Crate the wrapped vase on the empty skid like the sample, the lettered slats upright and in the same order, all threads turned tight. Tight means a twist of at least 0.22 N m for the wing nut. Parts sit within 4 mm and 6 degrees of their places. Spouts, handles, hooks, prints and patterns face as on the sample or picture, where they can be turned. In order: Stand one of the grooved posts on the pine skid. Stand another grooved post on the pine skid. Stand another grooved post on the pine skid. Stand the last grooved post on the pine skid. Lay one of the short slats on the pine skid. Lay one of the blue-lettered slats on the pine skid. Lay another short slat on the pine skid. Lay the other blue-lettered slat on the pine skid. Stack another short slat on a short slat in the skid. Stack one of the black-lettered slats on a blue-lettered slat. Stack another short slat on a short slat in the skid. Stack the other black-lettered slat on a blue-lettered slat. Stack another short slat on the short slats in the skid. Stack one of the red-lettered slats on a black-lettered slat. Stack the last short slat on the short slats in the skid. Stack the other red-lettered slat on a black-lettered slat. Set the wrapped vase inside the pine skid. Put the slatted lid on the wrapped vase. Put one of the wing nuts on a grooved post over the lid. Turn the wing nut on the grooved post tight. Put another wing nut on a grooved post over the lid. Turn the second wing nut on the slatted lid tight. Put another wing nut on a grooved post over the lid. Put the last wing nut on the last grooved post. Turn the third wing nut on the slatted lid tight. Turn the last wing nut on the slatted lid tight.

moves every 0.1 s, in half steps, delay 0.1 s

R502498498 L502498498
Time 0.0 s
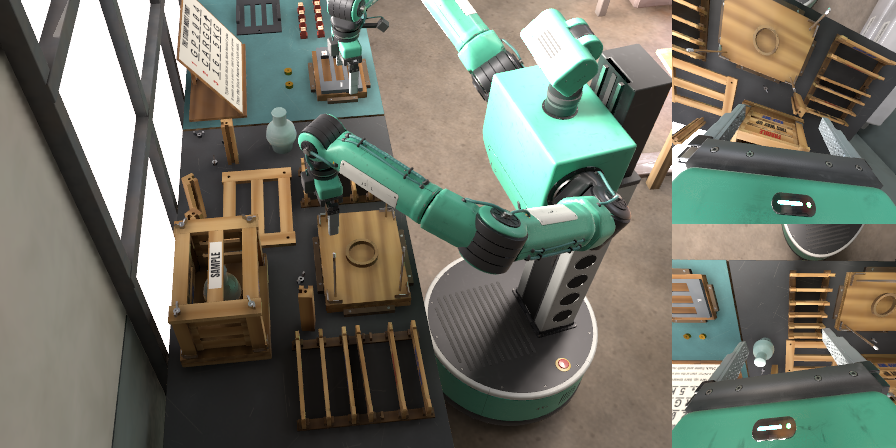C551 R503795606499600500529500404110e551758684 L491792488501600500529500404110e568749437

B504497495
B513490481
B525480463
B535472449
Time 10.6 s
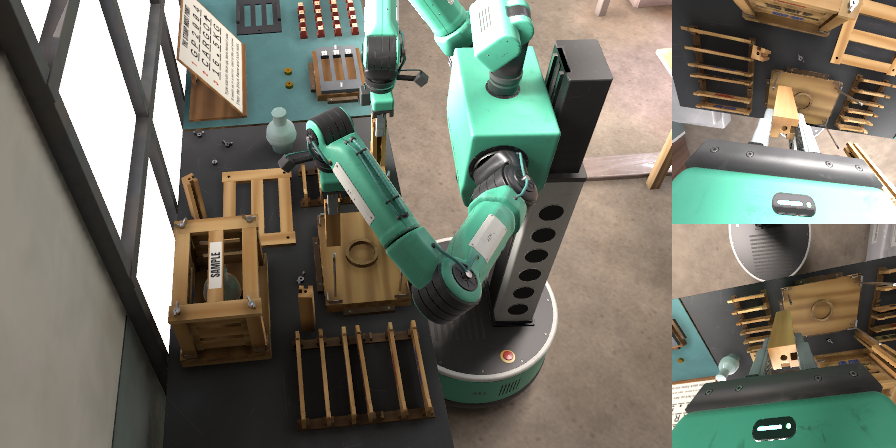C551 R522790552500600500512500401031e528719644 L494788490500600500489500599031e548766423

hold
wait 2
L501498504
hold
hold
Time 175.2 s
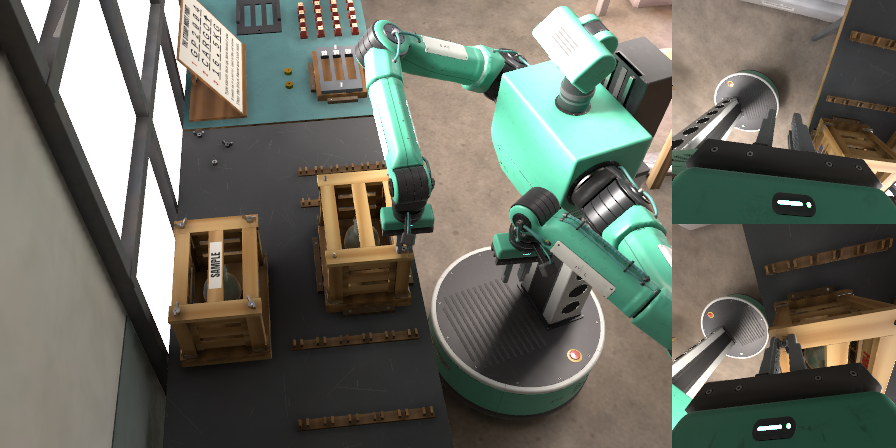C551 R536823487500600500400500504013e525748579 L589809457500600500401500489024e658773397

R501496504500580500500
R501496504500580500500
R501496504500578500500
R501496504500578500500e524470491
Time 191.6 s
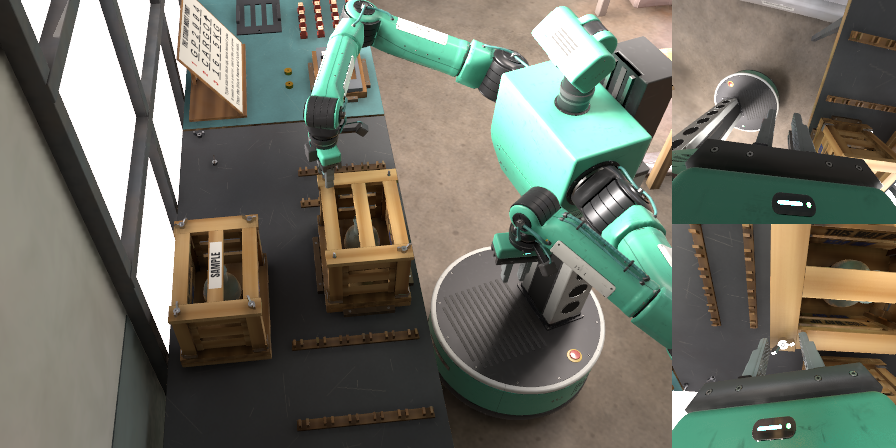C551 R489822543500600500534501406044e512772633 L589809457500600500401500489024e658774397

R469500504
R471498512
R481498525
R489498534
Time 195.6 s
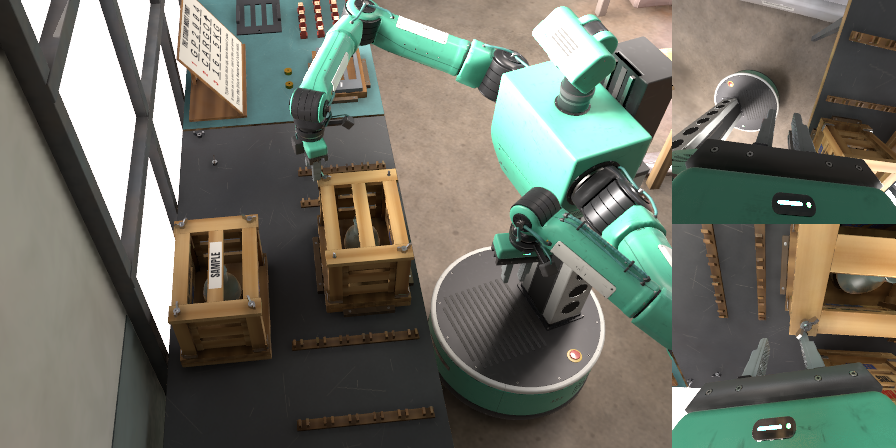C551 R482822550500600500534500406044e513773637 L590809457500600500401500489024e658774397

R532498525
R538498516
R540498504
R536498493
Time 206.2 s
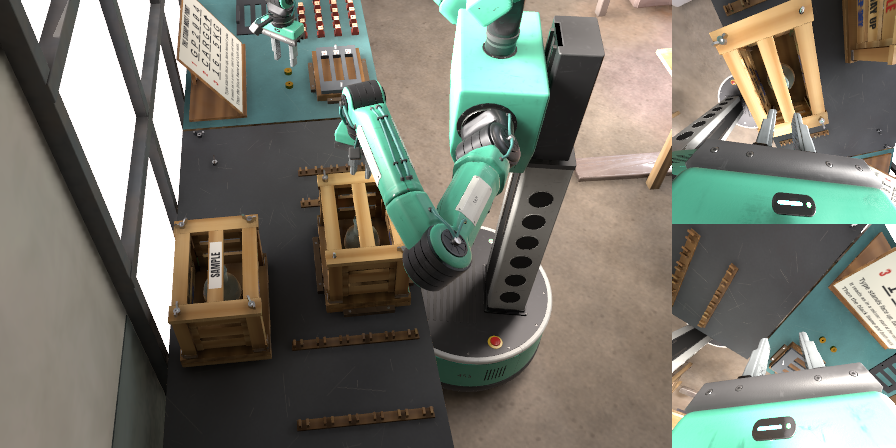C551 R461808641500600500416500554044e524748710 L510795520500600500407500535024e543758436

L448532546504494499500
L435540556506492499500
L430544563509492498500e433484545
L427546565509490498508
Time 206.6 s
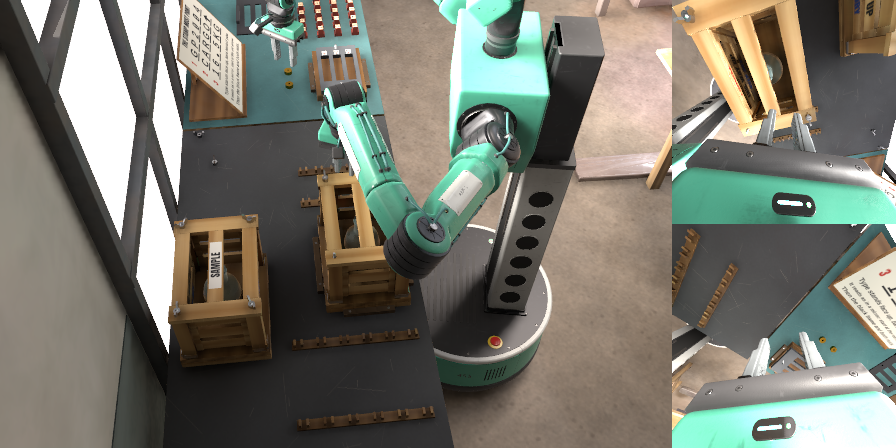C551 R461808641500600500416500554044e524748710 L498803530501600504405500531024e530755444

L427546565508488500500
L428546563510488500500
L428546563511488498500
L427546565511488498500e440510553
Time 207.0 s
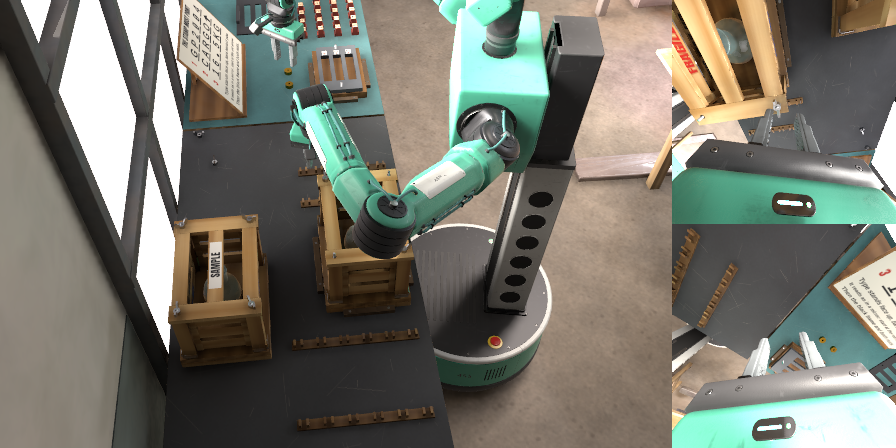C551 R461808641500600500416500554044e524748710 L483812542502600509403500524032e519755452

L427544565510486500500e444512554
L427544565512486500500e446518556
L427544565512486500500
L425544564512486500500
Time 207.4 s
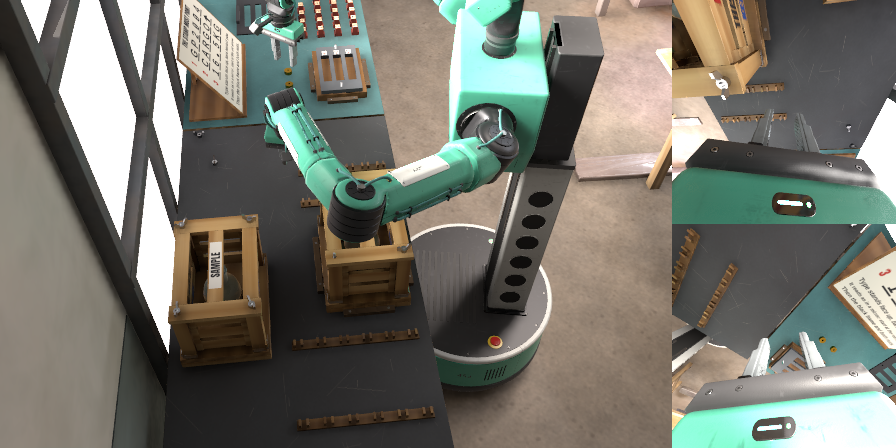C551 R461808642500600500416500554044e524748710 L465824558503598518401500513032e504759467

L425544564512486500500
L424546564512486500500e454532564
L424544564512486502500e458530567
L425542564512486502500
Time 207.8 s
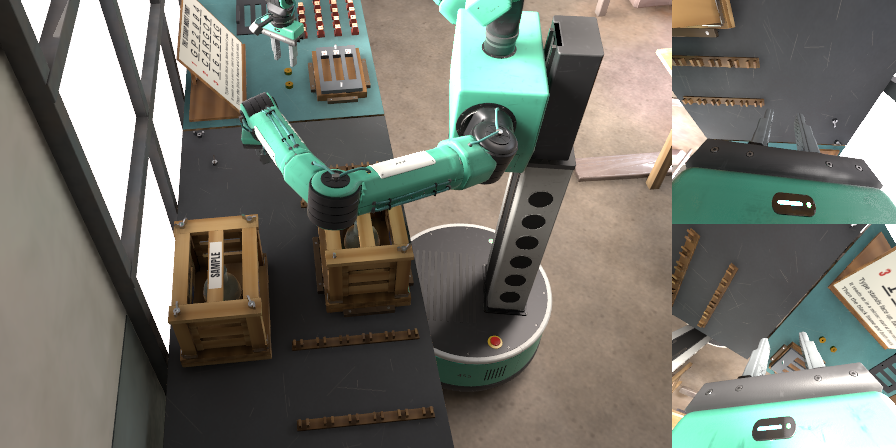C551 R461808641500600500416500554044e524748710 L448835572501596526400501503032e494766480

L426544562510486502500
L426544562510486502500
L426544562512488502500e467548579
L424544562512488502500e473546582
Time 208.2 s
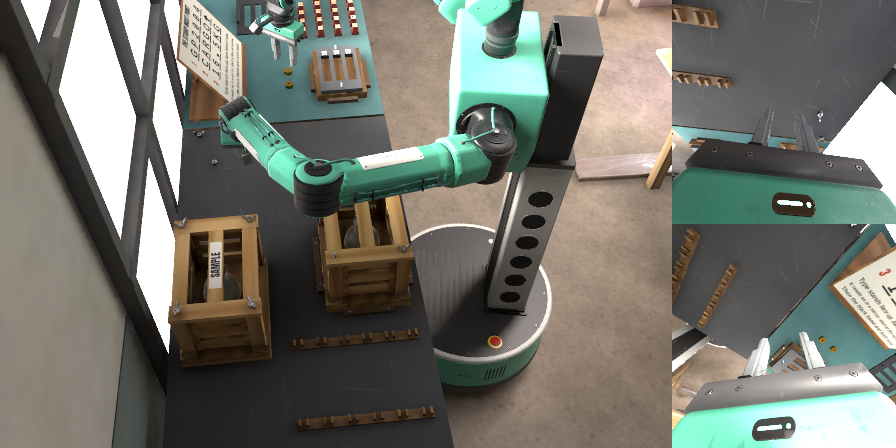C551 R461808642500600500416500554044e525747710 L432845586498594533400500493032e487776496

L424544562510488502500e475550593
L426544562508488502500e481552600
L431540557507490504500
L438534551507492504500
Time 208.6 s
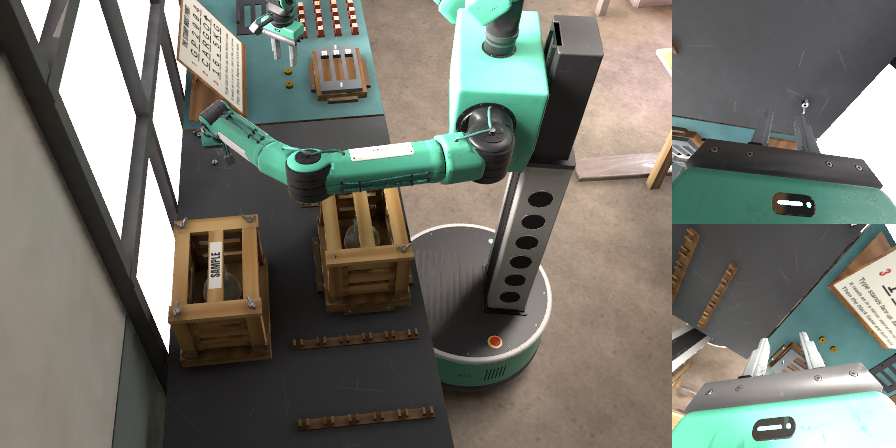C551 R461808642500600500416500554044e525747710 L417854598495592538401501486032e483784511

L453526537
L471516523502496502500
L486504509
L498498502
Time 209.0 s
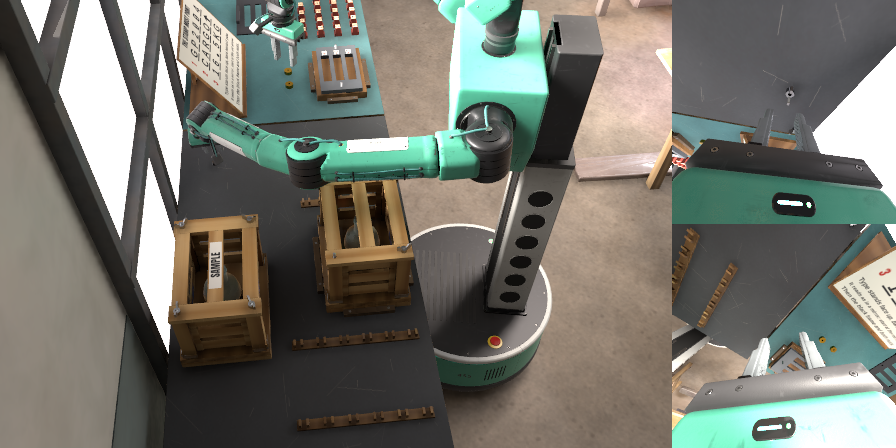C551 R461808642500600500416500554044e524747710 L406861607493591541402500481032e483792528

hold
hold
hold
hold
hold
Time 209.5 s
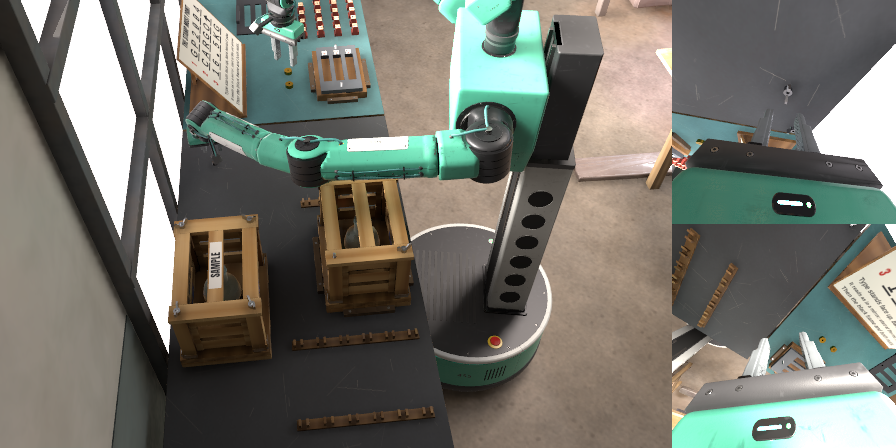C551 R461808642500600500416500554044e525747710 L406861607492591541402500481032e483792528

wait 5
L502512498
L500530498
L500542498
L501544496502498500500
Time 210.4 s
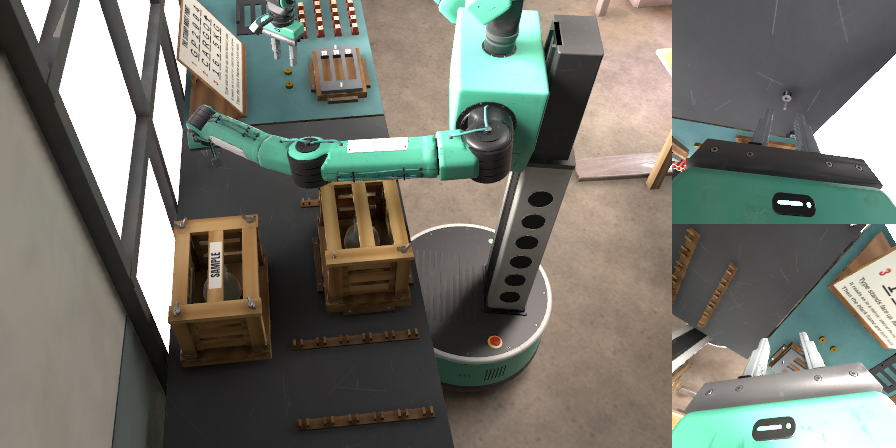C551 R461808642500600500416500554044e524747710 L405867607492591541402500481032e483796530

L502536498
L502524498500500500500
L502510498
hold
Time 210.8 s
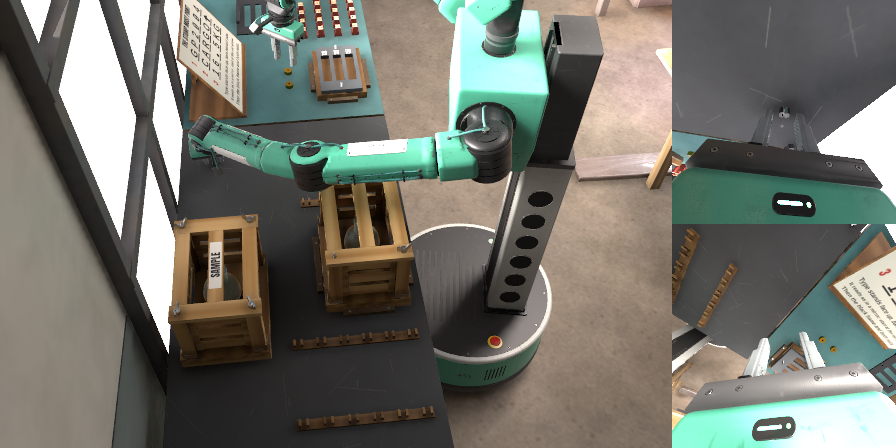C551 R461808642500600500416500554044e524747710 L405873607492591541402500481032e484800532

hold
L505498497500500500468
hold
hold
hold
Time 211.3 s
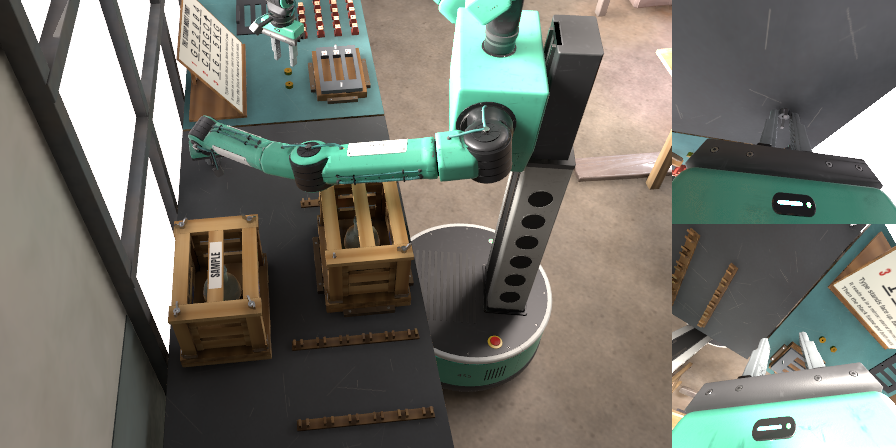C551 R461808642500600500416500554044e524747710 L405873607492591541402500481014e484800532

hold
hold
L507478495
L513458486500498500500e494470468
L529450457500496500500e494452421
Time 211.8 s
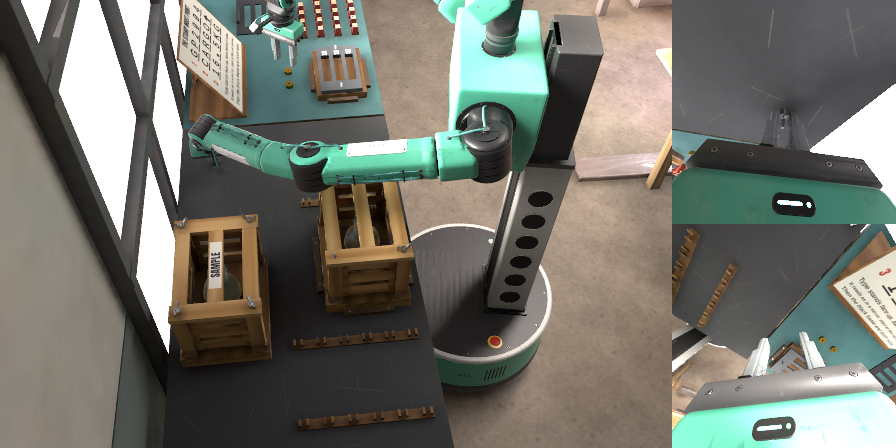C551 R461808642500600500416500554044e524747710 L406871606492591541402500480014e484799531

L551452433500494500500
L562454417502492500500
L565458413500492498500
L565460413500492498500
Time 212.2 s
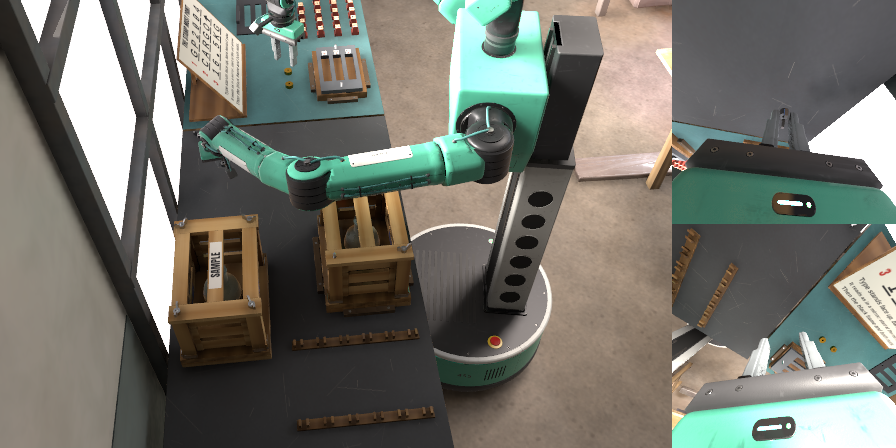C551 R461808641500600500416500554044e525747710 L418860589489591541403500474014e485785500

Re495502495 L564462415500492498500e533462399
L564462415500490500500e538462404
L564462415500490500500e546466405
L564462415500490498500e552474409
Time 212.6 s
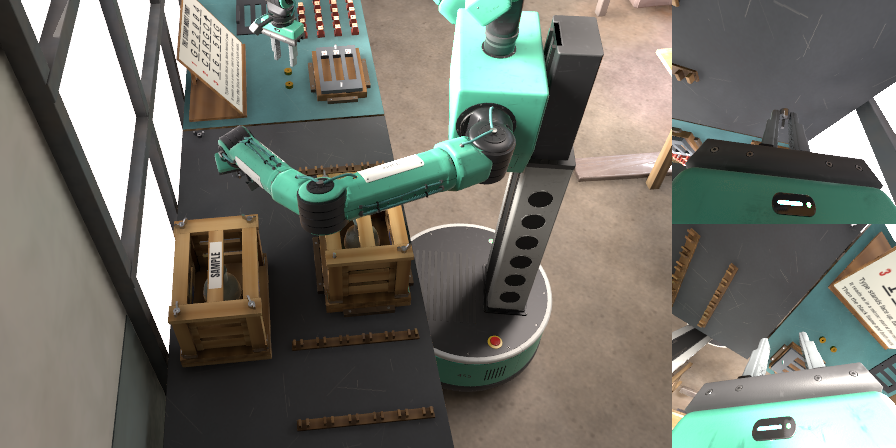C551 R461808642500600500416500554044e525747710 L432852571485590540406499467014e494776477

L563462413498488498500e557478412
L563462413498488500500e562476417
L563462415500490500500e568480420
L564462415500490498500
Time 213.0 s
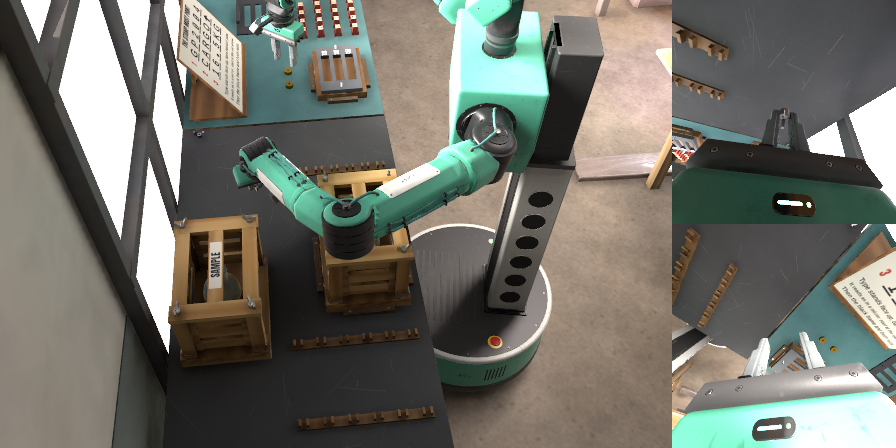C551 R461808641500600500416500554044e525748710 L445844552482590539409500459014e509771458

L565462413500488500500
L563462415498488500500
L563462415498488500500
L563464415500488500500
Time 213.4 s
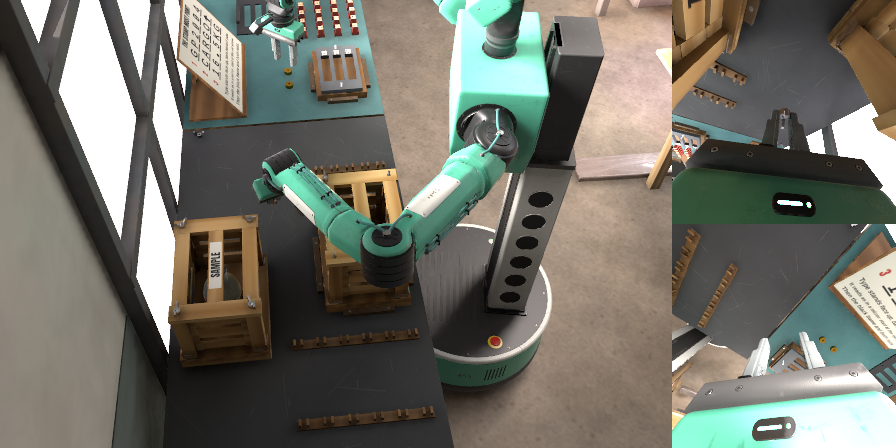C551 R461808641500600500416500554044e525748710 L459835533479591537413500451014e528771441

L563462415500488500500e600510443
L563462415498488498500
L563462415498490498500
L563462415500490500500
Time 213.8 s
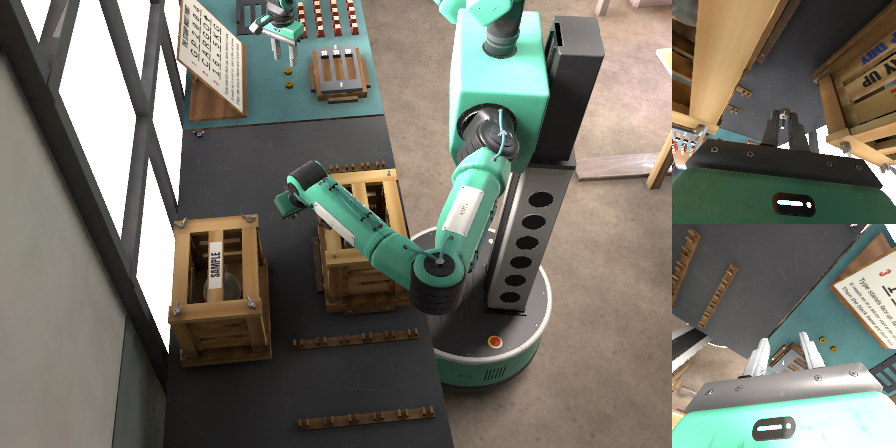C551 R461808641500600500416500554044e524747710 L472828515476591535418500443014e551776429

L563462415500490500500
L564462415498490500500
L563462415498492500500
L559464420498492500500
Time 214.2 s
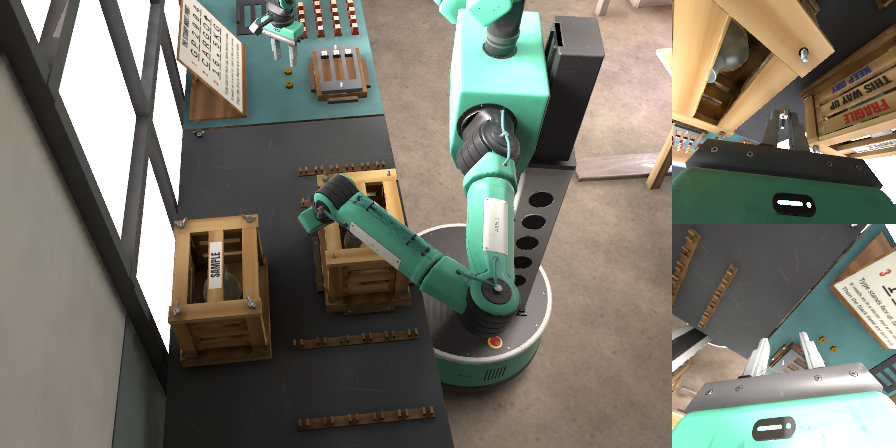C551 R461808641500600500416500554044e524747710 L484820499473590534422500438014e570783425

L554468427498494500500e573544501
L540474447500496500500
L526484464
L514490482
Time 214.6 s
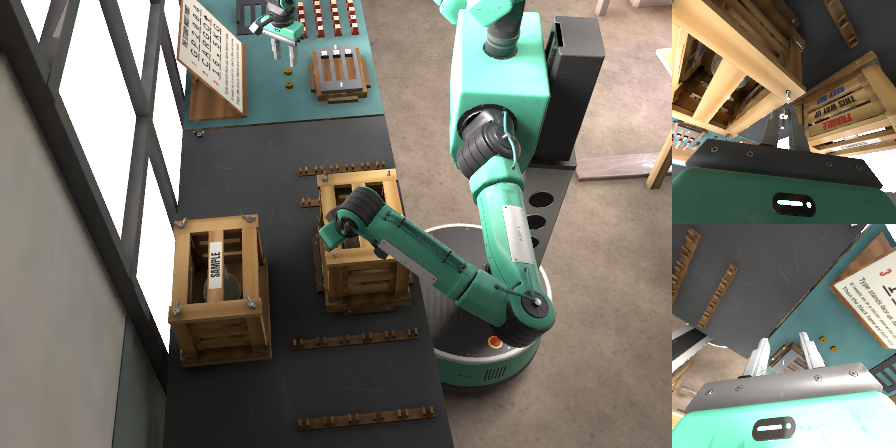C551 R461808641500600500416500554044e524748710 L494815485472590533424500435014e587792425

hold
L502498500
hold
hold
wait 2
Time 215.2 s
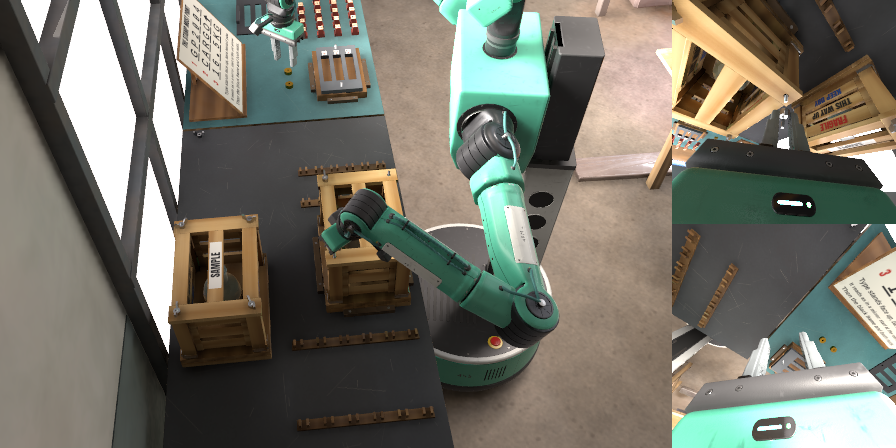C551 R461808641500600500416500554044e524748710 L495814483472590533424500435014e589793425

L501498504
hold
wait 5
L499510504498498498500
L496524507
